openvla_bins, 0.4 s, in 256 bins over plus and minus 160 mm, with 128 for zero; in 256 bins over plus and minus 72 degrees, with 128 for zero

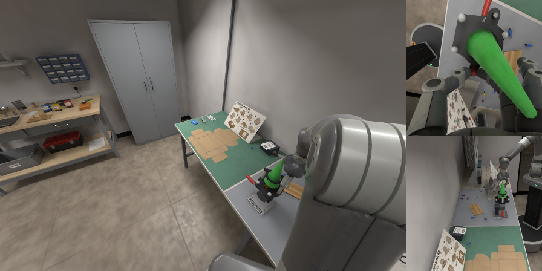R 404 226 666, 3 76 64, 70 -47 53, 10, tips 0 -18 175, 30 95 176, 0 15 178, -30 95 176. Base. Camera 904, 0 -79 -62

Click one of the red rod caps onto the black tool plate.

128 131 130 128 128 128 0 128 128 128 128 128 128 128 128 128 128 128 128 128 128 128
